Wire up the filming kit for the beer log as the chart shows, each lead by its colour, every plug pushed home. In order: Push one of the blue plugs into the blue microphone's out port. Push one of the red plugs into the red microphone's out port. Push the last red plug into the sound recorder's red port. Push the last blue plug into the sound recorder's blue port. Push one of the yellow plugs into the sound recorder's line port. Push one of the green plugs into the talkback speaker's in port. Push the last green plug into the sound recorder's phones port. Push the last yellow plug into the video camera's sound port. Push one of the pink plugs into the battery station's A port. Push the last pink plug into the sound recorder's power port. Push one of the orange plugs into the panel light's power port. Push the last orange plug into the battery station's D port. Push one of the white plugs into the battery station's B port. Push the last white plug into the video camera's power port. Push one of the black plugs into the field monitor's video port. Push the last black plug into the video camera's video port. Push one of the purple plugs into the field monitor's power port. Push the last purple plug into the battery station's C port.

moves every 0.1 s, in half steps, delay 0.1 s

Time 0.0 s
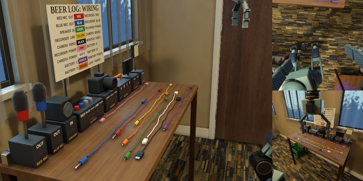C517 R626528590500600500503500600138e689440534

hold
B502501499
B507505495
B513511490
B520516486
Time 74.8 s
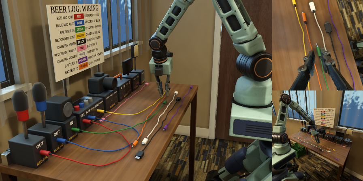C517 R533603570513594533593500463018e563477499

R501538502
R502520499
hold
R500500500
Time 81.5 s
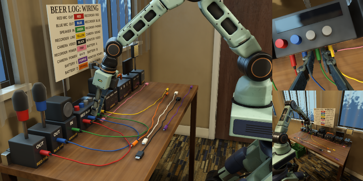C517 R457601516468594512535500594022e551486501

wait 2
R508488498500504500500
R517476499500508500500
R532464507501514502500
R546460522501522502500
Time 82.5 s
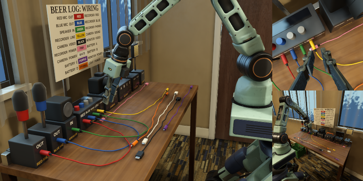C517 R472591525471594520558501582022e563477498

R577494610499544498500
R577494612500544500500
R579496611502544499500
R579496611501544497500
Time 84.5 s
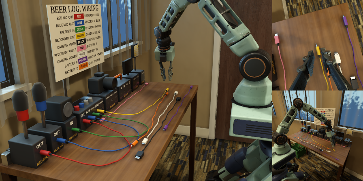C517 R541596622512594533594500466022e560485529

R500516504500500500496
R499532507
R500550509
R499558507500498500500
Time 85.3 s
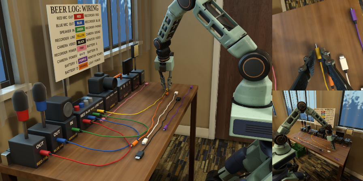C517 R541611624512594533594500467018e555492535

R500500500500500500500
hold
R500500500500500500482
hold
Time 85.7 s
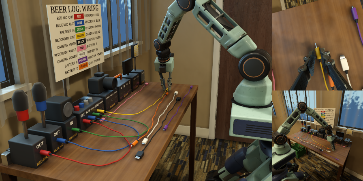C517 R541611624512594532594500467018e555493536

hold
hold
hold
hold
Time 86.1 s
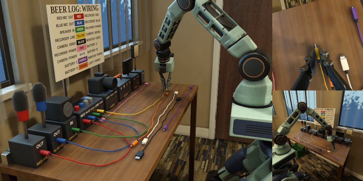C517 R541611624512594532594500467011e555493536

hold
hold
R496490502500496500500
R492478502500490500500
R483464501500482500500
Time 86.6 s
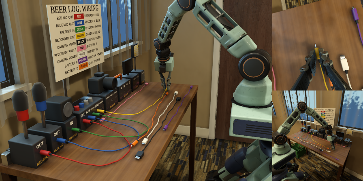C517 R540610624511594533595500469011e555492536

R472454498500472500500
R459448488500462500500
R447448477500454500500
R436458459500446500500
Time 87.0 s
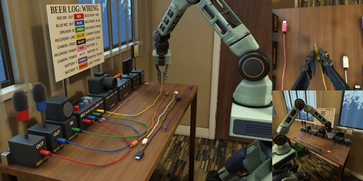C517 R533600622503594535600500493011e561486533

R431472444497442499500
R426482433497440499500
R428490428498442501500
R430494418498446501500
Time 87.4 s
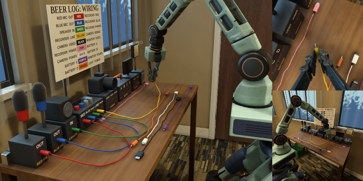C517 R518594609488594532593499537011e568480529

R434496412498450501500
R436502402498456501500
R439506394498462501500
R443508390500466500500
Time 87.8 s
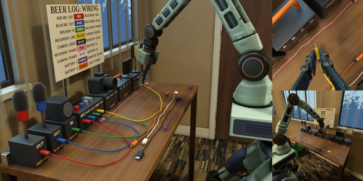C517 R503594589477594526574499567011e571477525

R447510384498468501500
R448512381498470501500
R446512386498472501500
R443514399500474500500
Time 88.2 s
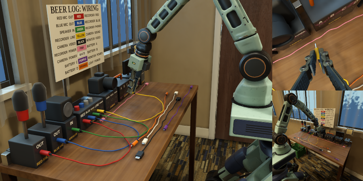C517 R491596564472594519556500583011e571475519

R445518413499474498500
R449518436497478499500
R460516457498484501500
R470512479499488503500
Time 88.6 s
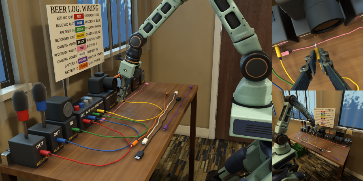C517 R480599547470594514540499592011e565478515

R480510494
R489506501498498501500
hold
hold
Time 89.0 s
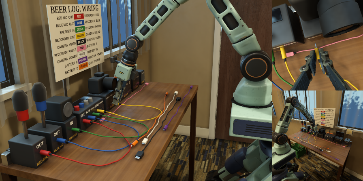C517 R476601545469594512536500593011e562480516

hold
hold
R498500505
R495500509
R494502510
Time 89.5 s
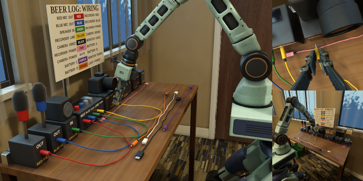C517 R476601546468594512536500593011e562480517

R493500508
R492500506
R491500504
R488500503
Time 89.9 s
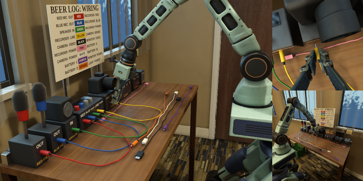C517 R474601547469594512536500593011e561481518

R488500503
R489500505
R487500506
R486500507
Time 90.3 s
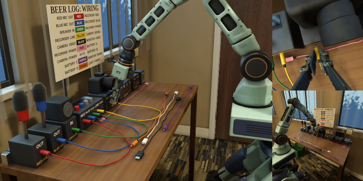C517 R473601548469594512536500593011e559482518

R486500507
R484500508
R482500509
R478500510
